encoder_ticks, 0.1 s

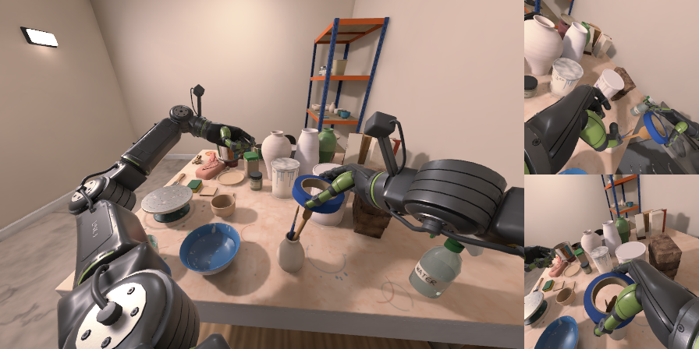R joints 109 7 -85 100 -113 45 -66, 399 242 305, -19 76 -62, 96 27 3, 96, tips 12 -17 120, 21 104 125, 3 103 128, -17 140 103, -37 122 87. L joints 101 96 -72 78 141 -82 30, 379 477 343, 6 -93 -36, -98 -13 18, 16, tips 17 -25 106, 17 -68 107, 6 -43 74, -10 -40 66, -21 -39 59. Torso joints 324. Camera 81 72 521, 58 66 -47, 75 -66 0
3285,2129,1080,3185,757,2561,1293,96,12,-17,120,21,104,125,3,103,128,-17,140,103,-37,122,87,3193,3141,1231,2931,3649,1114,2389,16,17,-25,106,17,-68,107,6,-43,74,-10,-40,66,-21,-39,59,324

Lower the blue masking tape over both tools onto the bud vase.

3229,2117,1064,3199,655,2538,1363,91,12,-4,125,21,99,126,4,90,128,-17,139,103,-37,123,86,3192,3141,1231,2930,3650,1114,2389,16,17,-25,106,17,-69,107,6,-44,73,-10,-41,65,-21,-39,59,324
